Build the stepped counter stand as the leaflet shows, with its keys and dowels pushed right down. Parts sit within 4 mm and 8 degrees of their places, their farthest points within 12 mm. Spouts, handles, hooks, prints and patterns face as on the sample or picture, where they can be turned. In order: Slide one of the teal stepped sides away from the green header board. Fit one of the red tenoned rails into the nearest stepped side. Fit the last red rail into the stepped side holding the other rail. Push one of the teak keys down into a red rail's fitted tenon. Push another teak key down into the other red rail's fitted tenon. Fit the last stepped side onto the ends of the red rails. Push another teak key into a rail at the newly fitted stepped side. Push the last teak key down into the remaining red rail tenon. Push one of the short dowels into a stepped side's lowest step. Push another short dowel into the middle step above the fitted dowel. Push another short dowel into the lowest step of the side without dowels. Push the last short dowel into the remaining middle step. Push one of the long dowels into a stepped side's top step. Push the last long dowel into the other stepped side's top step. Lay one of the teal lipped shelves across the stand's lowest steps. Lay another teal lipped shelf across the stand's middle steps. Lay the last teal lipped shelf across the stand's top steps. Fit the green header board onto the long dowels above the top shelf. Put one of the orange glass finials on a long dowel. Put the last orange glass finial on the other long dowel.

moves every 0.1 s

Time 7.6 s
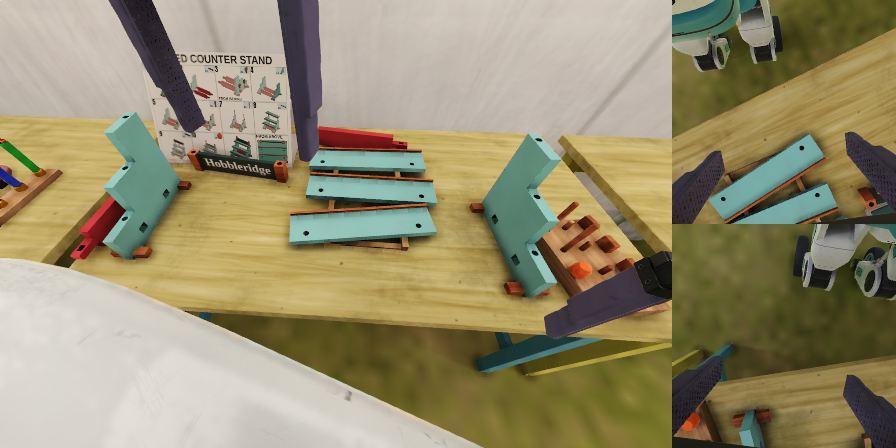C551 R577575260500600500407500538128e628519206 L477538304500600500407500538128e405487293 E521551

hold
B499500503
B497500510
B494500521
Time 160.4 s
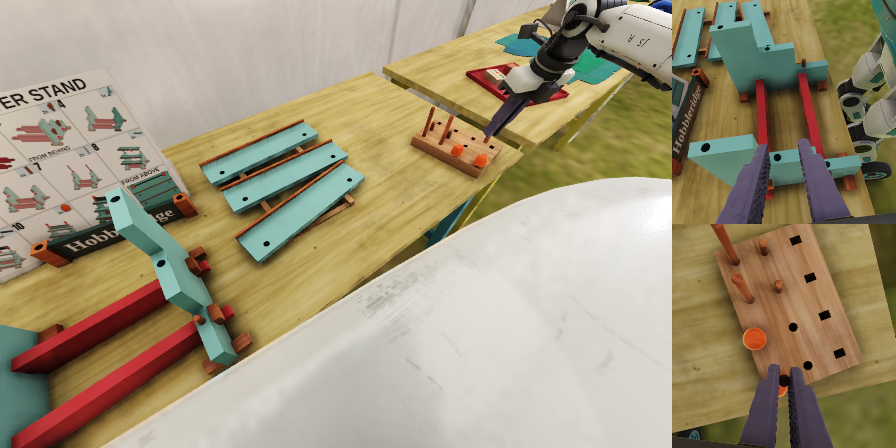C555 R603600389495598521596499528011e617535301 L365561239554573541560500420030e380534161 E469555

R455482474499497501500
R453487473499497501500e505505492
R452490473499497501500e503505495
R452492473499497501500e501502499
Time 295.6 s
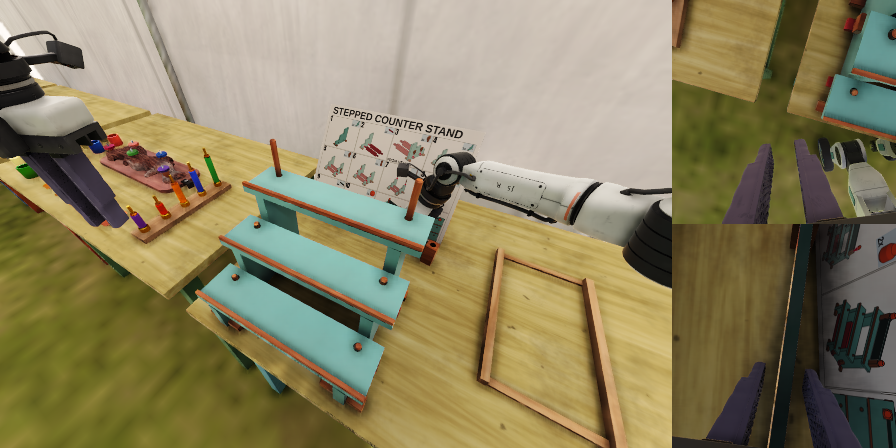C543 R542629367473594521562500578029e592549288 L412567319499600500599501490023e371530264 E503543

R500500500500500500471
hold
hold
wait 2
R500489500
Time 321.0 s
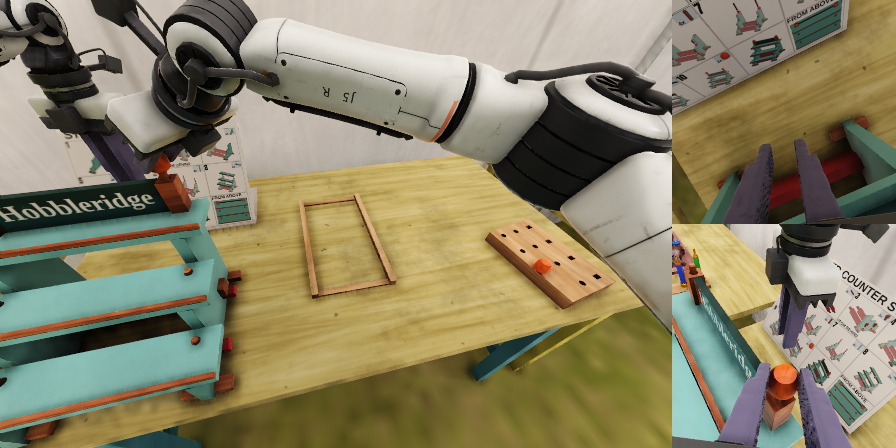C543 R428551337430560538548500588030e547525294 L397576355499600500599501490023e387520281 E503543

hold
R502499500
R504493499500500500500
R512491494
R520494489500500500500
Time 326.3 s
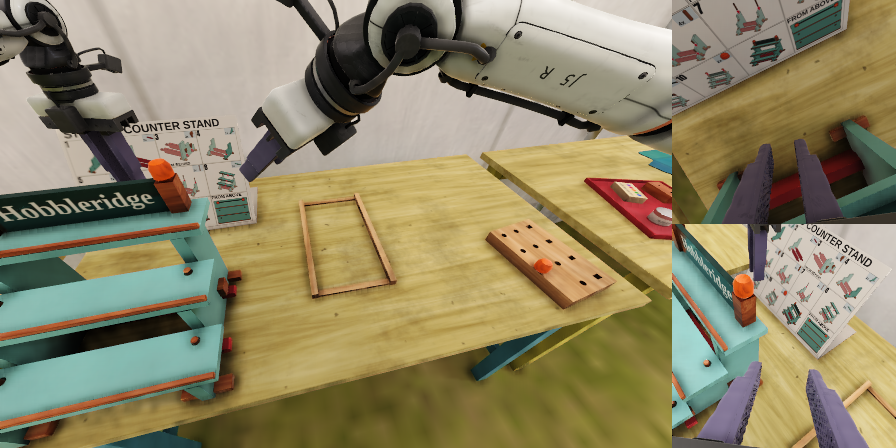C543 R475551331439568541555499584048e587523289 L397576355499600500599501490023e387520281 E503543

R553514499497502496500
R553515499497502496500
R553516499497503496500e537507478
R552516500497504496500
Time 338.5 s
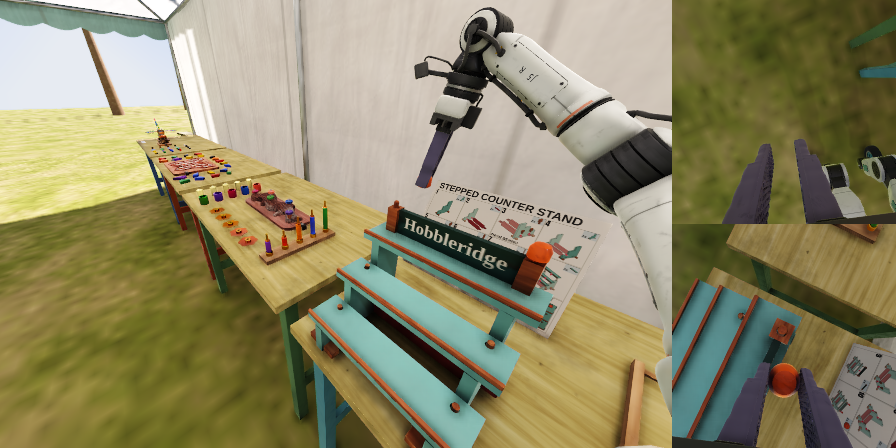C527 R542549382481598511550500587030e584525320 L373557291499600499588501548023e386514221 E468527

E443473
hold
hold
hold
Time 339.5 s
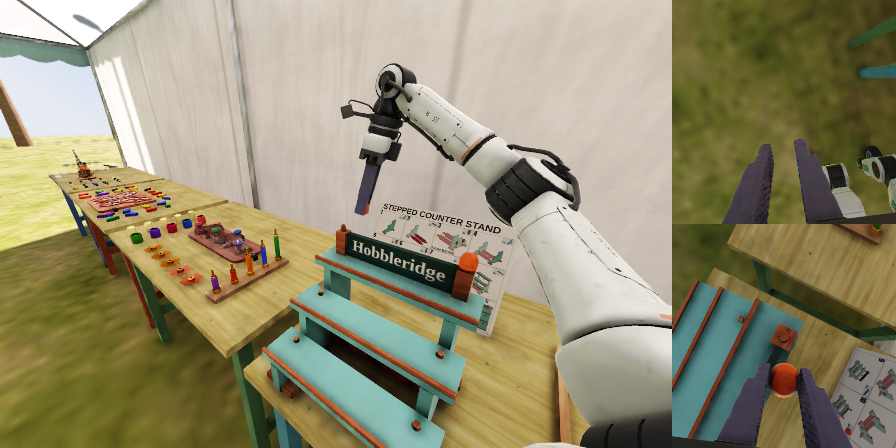C523 R516554387480598508535500594030e569528332 L365559272499600499580501560023e388515205 E460523

R482516501500497500500
R489509500
R497503500
hold
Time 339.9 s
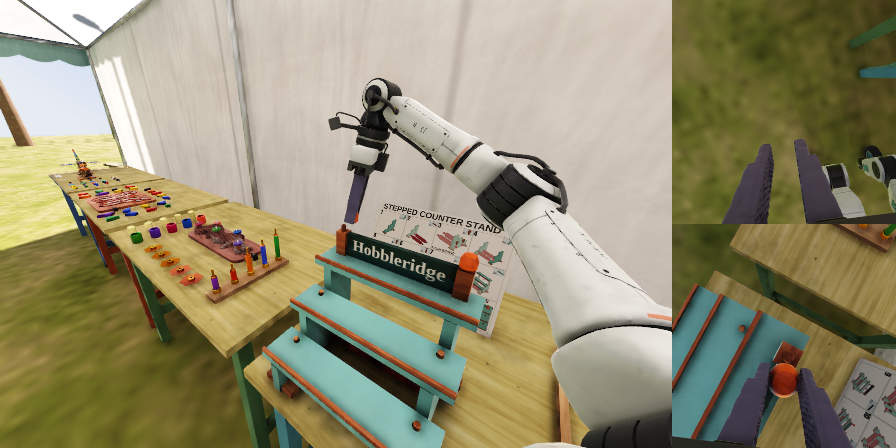C523 R511558387480598507533500595030e567529333 L365559272499600499580501560023e388515205 E460523

hold
R492501504
R485503507
R487507506
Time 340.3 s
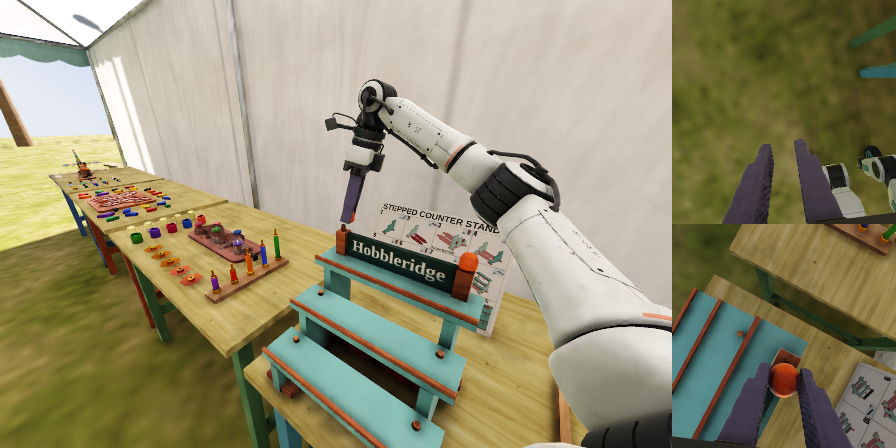C523 R508559389480598507533500594030e564529333 L365559272499600499580501560023e388515205 E460523

R493510504
R498511502
R500512500
R500513499
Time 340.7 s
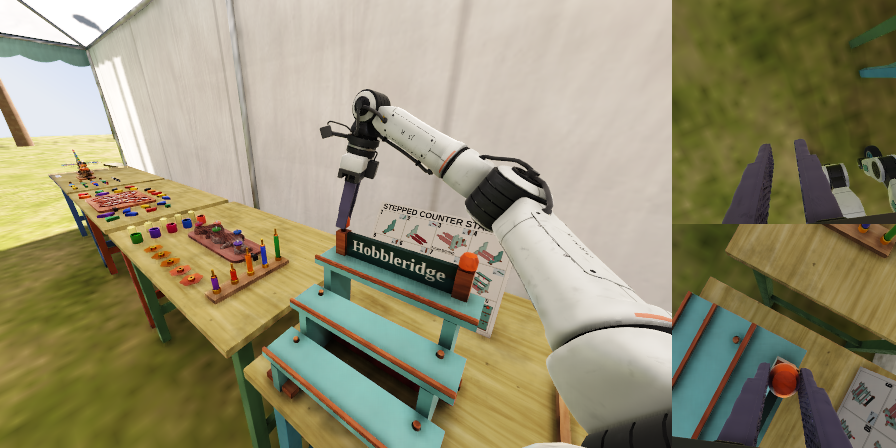C523 R506563390480598507533500594030e564531334 L365559272499600499580501560023e388515205 E460523

R501514500
R502512502
hold
R501507501
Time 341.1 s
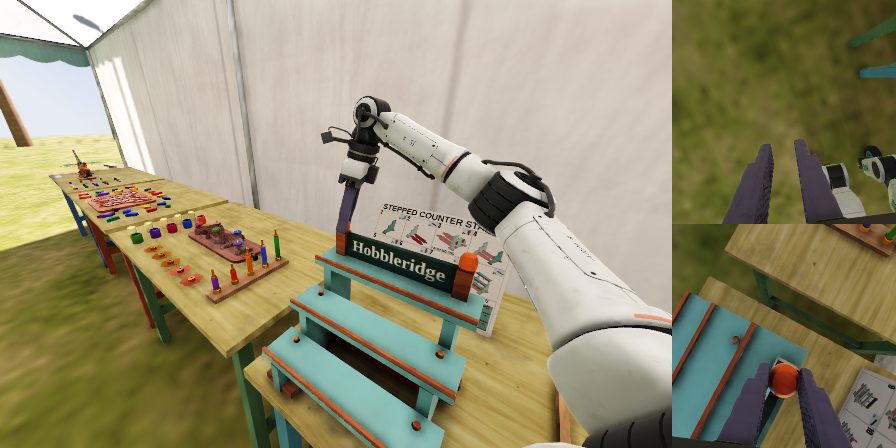C523 R506565390479598508533500595030e565532334 L365559272499600499580501560023e388515205 E460523

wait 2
R500503500
R500501500499499499513
R500500500
R500499500500500500500
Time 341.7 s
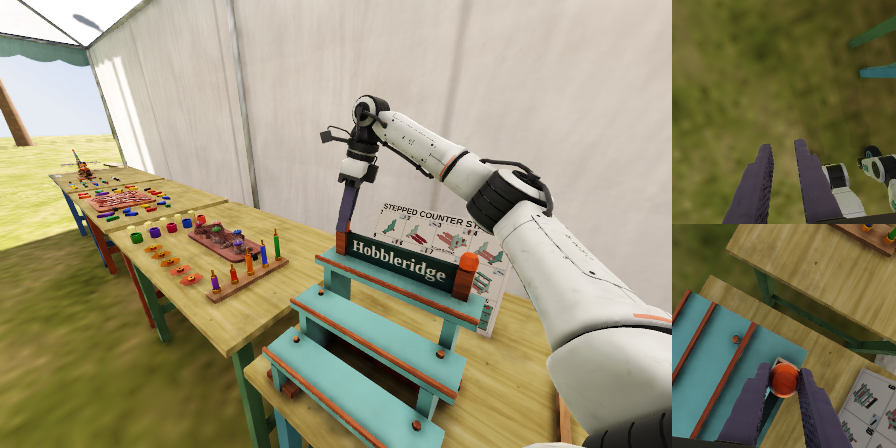C523 R506565390480598507532500595032e564532334 L365559272499600499580501560023e388515205 E460523

hold
hold
hold
R500489499
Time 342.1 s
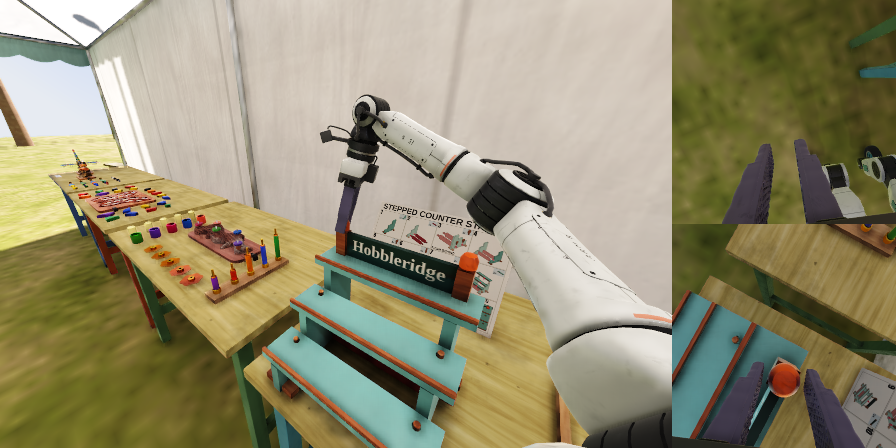C523 R506565390480598507532500595043e565532334 L365559272499600499580501560023e388515205 E460523

R501478499
R502473495
R504476489
R509482475
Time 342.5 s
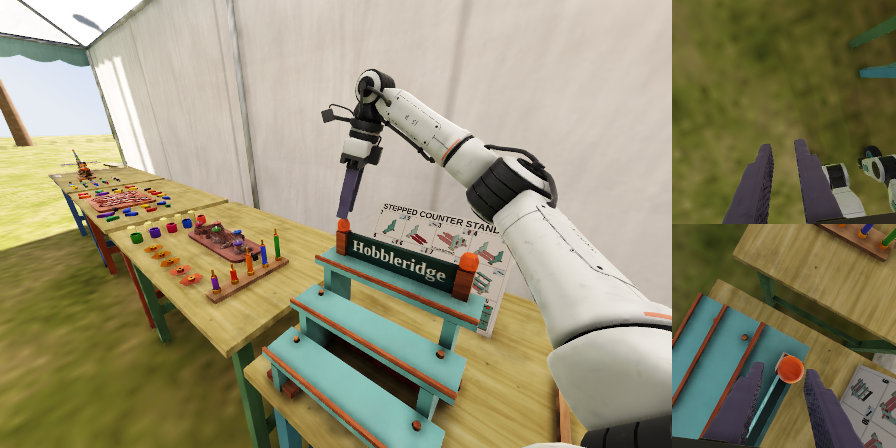C523 R508554386480598507532500595043e563527333 L365559272499600499580501560023e388515205 E460523

R514487462e534498491
R519488456e540496487
R521487458e534495487
R518486469e523494489
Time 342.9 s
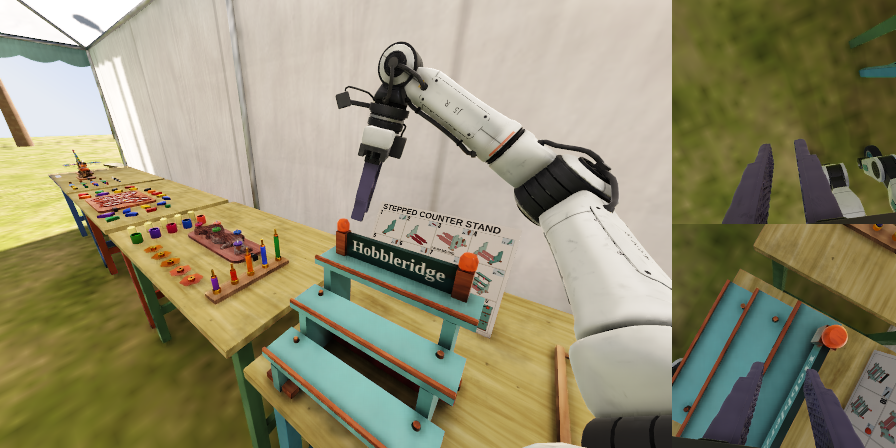C523 R515548368480598508532499595043e578526328 L365559272499600499580501560023e388515205 E460523

R514486481e513493492
R507491491e505495496
hold
R500501500
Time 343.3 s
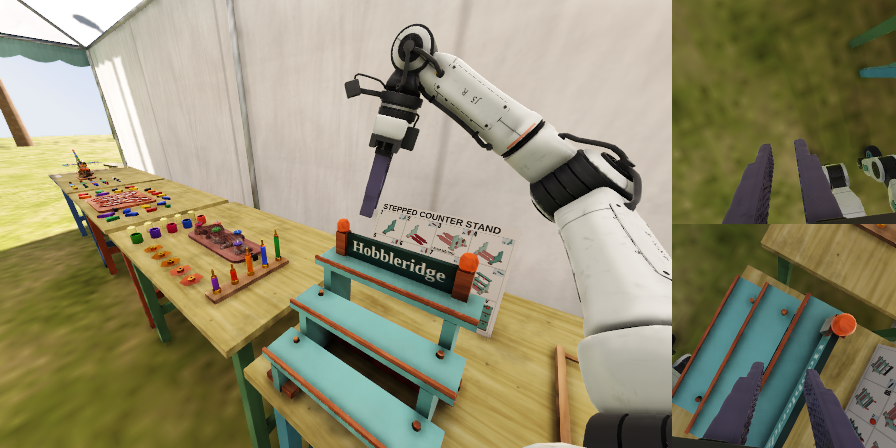C523 R518545365480598507532500595043e581524326 L365559272499600499580501560023e388515205 E460523

hold
hold
hold
R500500500
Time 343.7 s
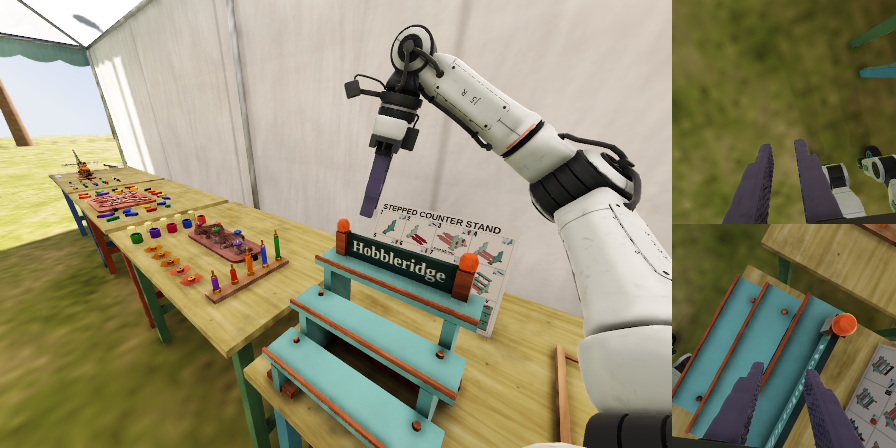C523 R518545365480598507532500595043e581524326 L365559272499600499580501560023e388515205 E460523

hold
hold
hold
hold
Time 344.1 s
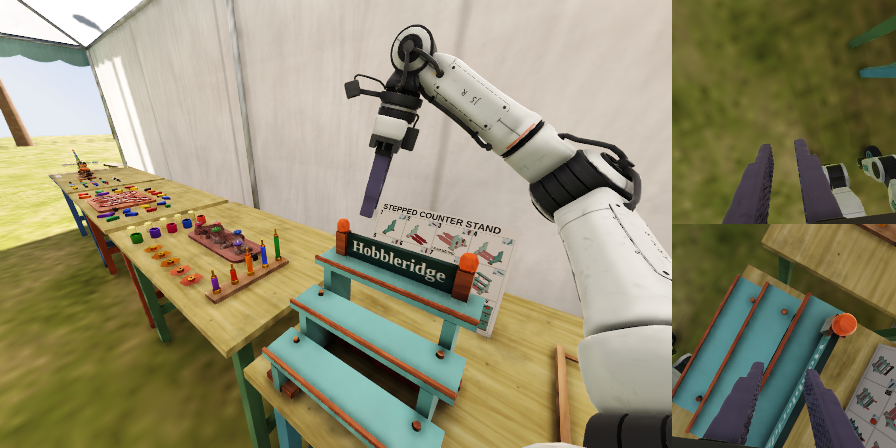C523 R518545365480598507532500595043e581524326 L365559272499600499580501560023e388515205 E460523

done
